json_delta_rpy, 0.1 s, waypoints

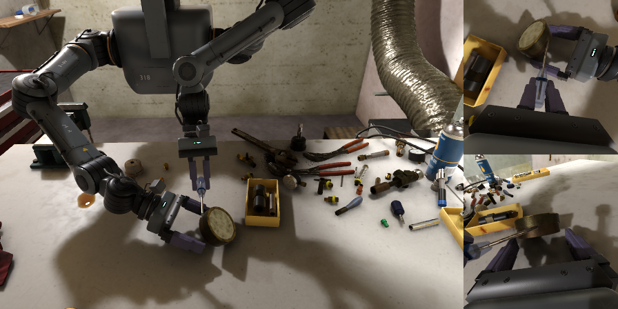R 612 168 28, 16 91 -38, 99 -16 1, 94. L 508 154 76, 52 7 -85, 13 -99 0, 22. Base. Camera 1095 251 555, -83 -2 -55, -1 100 -2

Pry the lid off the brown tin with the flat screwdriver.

{"right": {"position": {"x": 2.1, "y": 15.2, "z": -3.8}, "rotation": {"roll": 0.0, "pitch": 0.0, "yaw": -0.1}}, "left": {"position": {"x": 0.4, "y": 1.4, "z": 0.0}, "rotation": {"roll": -0.2, "pitch": 0.3, "yaw": 0.2}, "grip": 0.00}, "base": {"forward": 0.0, "left": -0.6, "turn_left": 0.0}}
